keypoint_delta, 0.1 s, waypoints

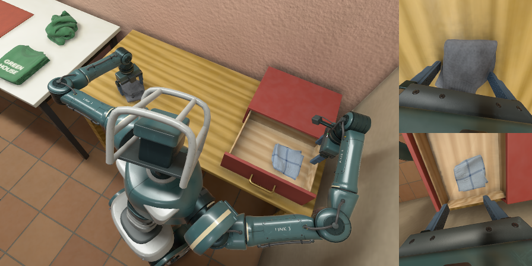R 482 779 387, -6 100 4, 45 0 89, 80. L -296 980 831, 0 100 -1, 74 1 67, 110. Base. Camera 1801, 5 86 50, 100 -6 0

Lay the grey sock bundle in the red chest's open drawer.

R500500500500501500500501500 L499502499502498499500500501 B500499499
